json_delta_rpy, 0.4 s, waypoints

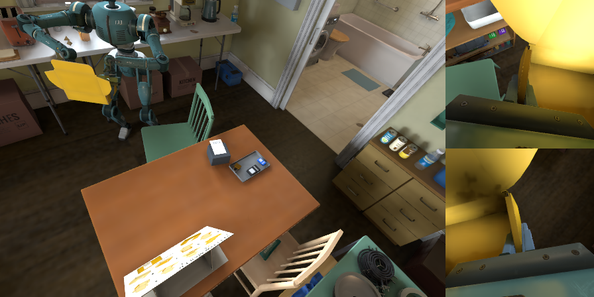R 544 -121 195, 50 1 -87, 1 -100 0, 9. L 540 105 194, 49 1 -87, -1 -100 -1, 9. Base. Camera 1636 713 1147, -65 8 -76, -5 99 16

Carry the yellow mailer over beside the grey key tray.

{"right": {"position": {"x": 0.1, "y": 0.6, "z": 0.2}, "rotation": {"roll": 0.0, "pitch": -0.1, "yaw": 0.1}, "grip": 0.00}, "left": {"position": {"x": 0.1, "y": 0.2, "z": -0.2}, "rotation": {"roll": 0.0, "pitch": 0.1, "yaw": -0.2}, "grip": 0.00}, "base": {"forward": -29.1, "left": 46.5, "turn_left": -0.7}}
